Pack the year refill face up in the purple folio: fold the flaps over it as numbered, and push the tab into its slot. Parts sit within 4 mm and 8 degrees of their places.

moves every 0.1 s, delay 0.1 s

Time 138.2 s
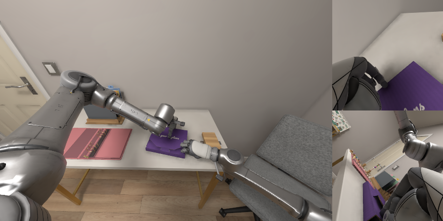C535 R521629341447569549426434511000t523548587i519547633m507547580r490543571e626613254 L511627374498600495466495406050t511495634i516404636m507453580r489457571e420540346

L498503496
L498503496
hold
hold
hold
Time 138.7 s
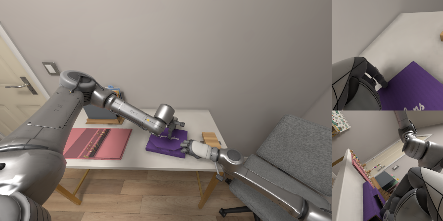C535 R521629341447569549426434511000t523548587i519547633m507547580r490543571e626613254 L510626373498600495466495406050t511495634i516403636m507453580r489457571e420540346

L498504498500500500500i500507500
L498505497502500499500
L498505496502500499500
L498505496502500499500
L498505497502500500500
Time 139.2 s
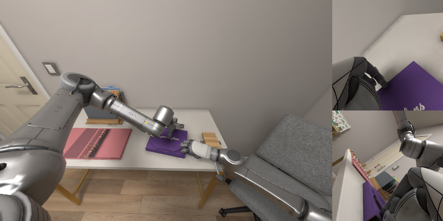C535 R521629341447569549426434511000t523548587i519547633m507547580r490543571e626613254 L510627372500600498466498406050t511494634i516405635m507453580r489457571e418542345

L499506497502500500500i500504500
L499506498i500501500
Li500499500
L499505499501500500500i500499501
Li500498501
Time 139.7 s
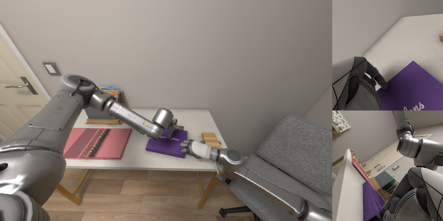C535 R521629341447569549426434511000t523548587i519547633m507547580r490543571e626613254 L510627372500600501466501406047t511494634i516408635m507453580r489457571e418543346

Lt499502501i500497501
R500503500 L499504499500500500500i500496500
R502498500 L498497499i500495499
R506493500 L496489500i500496499e497490498
R509491501 L494481500t500501499e495484497
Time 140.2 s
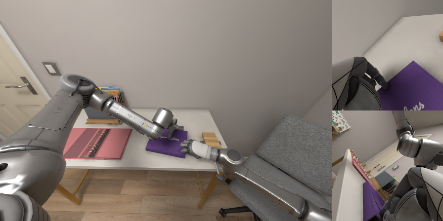C535 R522628341447569549426434512000t523548587i520546632m507547580r490543571e626612254 L510627372500600501466501406049t511494635i516405636m507453580r489457571e417543345

R510491502 L490476499t500500499i500499500
R513494505i499503502 L485472501t500499499i500501500
R515499509i499507503 L479470502i500501500
R516500511 L477468502
R514501510i499505502 L476469501
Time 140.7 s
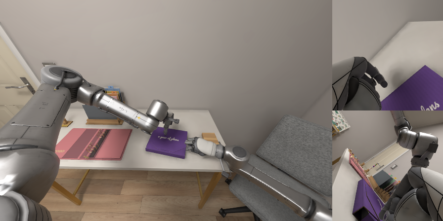C535 R528627344447569549425434512000t522547587i520546633m507547580r490543571e628611252 L503615373501600502466502406050t511495634i516404635m507453580r489457571e410534341

R510503507i499506502 L476472502e480480484
R506506505i499505502 L476476502e479481483
R503508504i500502501 L477479501
R502508503i500501500 L479481501
R501505501 L487488501
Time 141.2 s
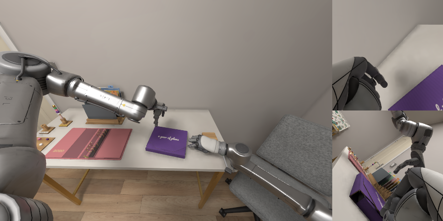C535 R533628348447569549426434512000t523548587i519552635m507547580r490543571e627612252 L490600374501600502466502406050t511494634i516404635m507453580r489457571e397523332

hold
hold
hold
R496499503i499502501
R491499506
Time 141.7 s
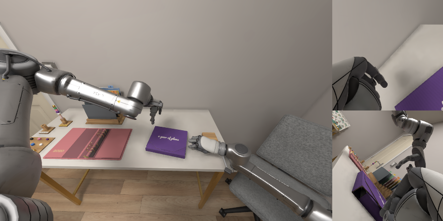C535 R534630348447569549425434512000t522547587i519549634m507547580r490543571e627613252 L487598375501600502466502406050t511494634i516404635m507453580r489457571e394522330

R489499508
R490500508
R490500508
R489499507
R489499507
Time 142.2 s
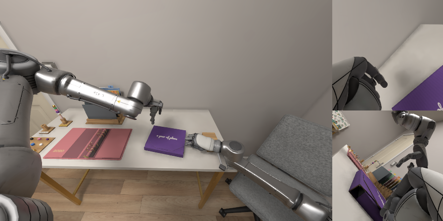C535 R529630352447569549426434512000t523548587i519550634m507547580r490543571e623613257 L487598375500600502466502406050t511494634i516404635m507453580r489457571e394522330

R489499508
R489499507
R490499507i500502501
R494499504
Ri499503501
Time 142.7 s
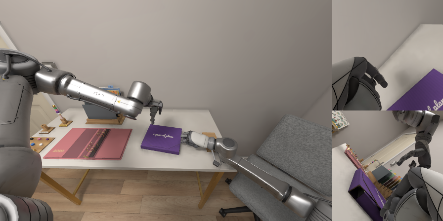C535 R524630356447569549425434512000t523548587i519550634m507547580r490543571e620613263 L487598375500600502466502406050t511494634i516404635m507453580r489457571e394522330

Ri499503501
hold
R501498498i499503501 Lt500501500i500499500
R505493496 L498497499t499505500i500496500
R509487492i499503501 L495495499t499508500i500492500
R513482490i500499500 L494494499t498510500i500490500
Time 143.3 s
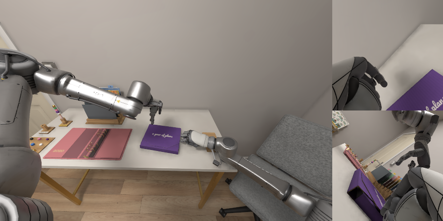C535 R524628356447569549425434512000t523548587i518553635m507547580r490543571e621612263 L487597374500600502466502406054t511497634i516401636m507453580r489457571e394521329

R515479490 L493493499t498510500i500490499
R517475490 L492492499t499508500i501493499
R519470488 L490492499i500496499
R521466486 L489491498
R523464486e519478488 L488491498
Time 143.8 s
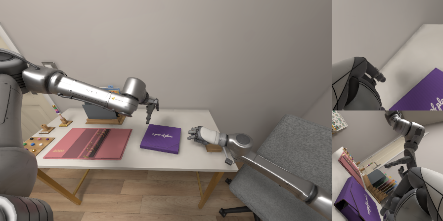C535 R533615351447569549425435512000t523548587i518552635m507547580r490543571e630603259 L482594375501600502466502406073t509510633i516388634m507453580r489457571e390520326

R524463486e518478487 L487491498
R522466486 L488491499
R513479491 L493494499
R504492497
hold
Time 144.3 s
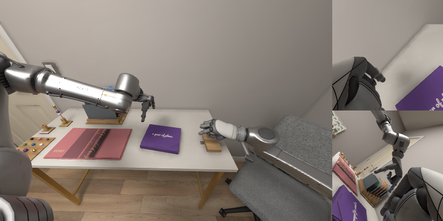C535 R543600345447569549425435512000t523548587i518552635m507547580r490543571e640592252 L477590375501600502466502406074t509510633i516388634m507453580r489457571e385518322

hold
hold
hold
R500499498 L499498498
R500499498 L499498498
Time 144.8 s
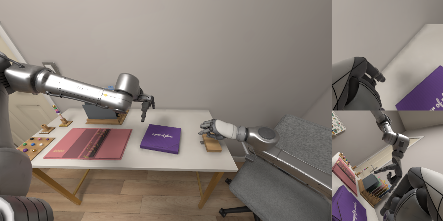C535 R543600345447569549425434512000t523548587i518552635m507547580r490543571e640592252 L477590375500600502466502406074t509510633i516388634m507453580r489457571e385518322

hold
hold
hold
hold
hold
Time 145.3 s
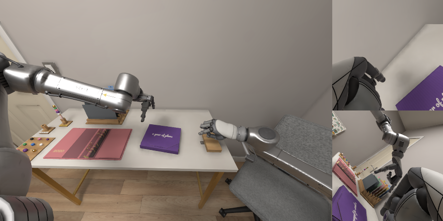C535 R543600345447569549425434512000t523548587i518552635m507547580r490543571e640592252 L477590374500600502466502406074t509510633i516388634m507453580r489457571e385518321

hold
hold
hold
hold
hold
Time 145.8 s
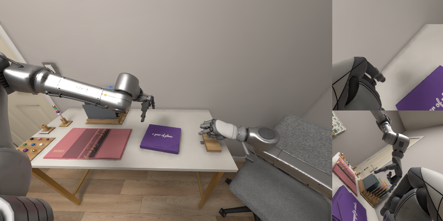C535 R543600345447569549425434512000t523548587i518552635m507547580r490543571e640592252 L477590374500600502466502406074t509510633i516388634m507453580r489457571e385518321

done
